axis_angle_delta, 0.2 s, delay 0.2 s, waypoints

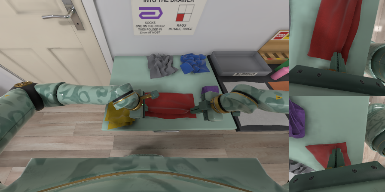R 365 -235 783, 18 34 -92, -98 6 -17, 2. L 377 -6 783, 19 -34 -92, -98 -1 -20, 1. Base. Head 0 60. Camera 168 0 1271, 50 0 -87, 0 -100 0

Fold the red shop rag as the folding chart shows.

right position: -0.1 0.0 0.0; rotation: -0.08 -0.99 -0.10 0.4; gripper: 0.1
left position: -0.1 0.0 -0.2; rotation: 0.06 -1.00 0.08 0.4; gripper: 0.0
base: 0.0 0.0 0.0
head: 0.0 0.9
